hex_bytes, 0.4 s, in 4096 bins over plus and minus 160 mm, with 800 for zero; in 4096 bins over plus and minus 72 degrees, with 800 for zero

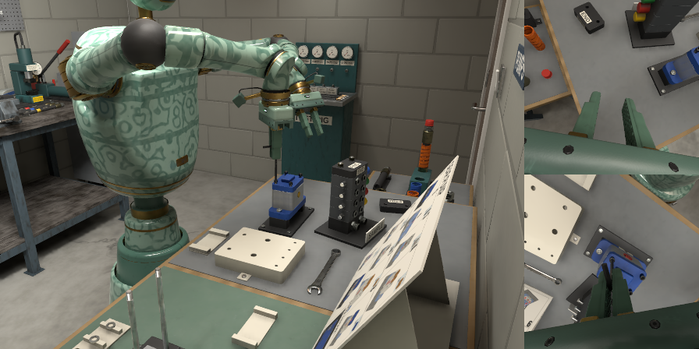R 31 313 971, 1 100 0, -32 0 95, 5. L 156 329 1227, 30 82 -49, -85 0 -52, 30. Base. Camera 506, 0 35 93, 100 0 0

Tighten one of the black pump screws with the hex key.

7EB81A802801802DB0FFF800800800800800800BB1800800800
